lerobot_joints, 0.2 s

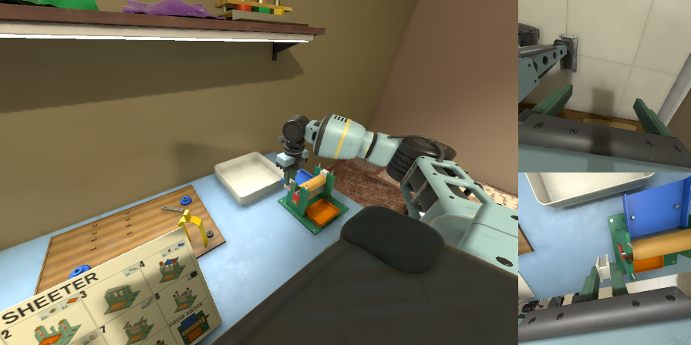R joints 92 66 -80 93 87 -92 25, 466 -438 1028, 0 0 -100, 1 -100 0, 19. L joints -6 16 -27 39 -160 18 -170, 14 324 417, -1 0 -100, 2 100 0, 110. Torso joints 502. Base. Camera 106 -49 1443, 67 -46 -59, -57 -82 0
{"right_j1.pos": 92.3, "right_j2.pos": 66.3, "right_j3.pos": -79.6, "right_j4.pos": 92.6, "right_j5.pos": 86.5, "right_j6.pos": -92.5, "right_j7.pos": 25.1, "right_grip.pos": 18, "left_j1.pos": -5.5, "left_j2.pos": 15.5, "left_j3.pos": -26.7, "left_j4.pos": 38.6, "left_j5.pos": -159.6, "left_j6.pos": 17.9, "left_j7.pos": -170.4, "left_grip.pos": 100, "t1.pos": 502.5, "forward.pos": 0.0, "left.pos": 0.0, "turn_left.pos": 0.0}

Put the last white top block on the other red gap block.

{"right_j1.pos": 94.7, "right_j2.pos": 68.3, "right_j3.pos": -77.7, "right_j4.pos": 89.4, "right_j5.pos": 87.5, "right_j6.pos": -96.5, "right_j7.pos": 20.0, "right_grip.pos": 12, "left_j1.pos": -5.5, "left_j2.pos": 15.5, "left_j3.pos": -26.7, "left_j4.pos": 38.7, "left_j5.pos": -159.6, "left_j6.pos": 18.0, "left_j7.pos": -170.3, "left_grip.pos": 100, "t1.pos": 502.3, "forward.pos": -0.1, "left.pos": 0.1, "turn_left.pos": 0.0}
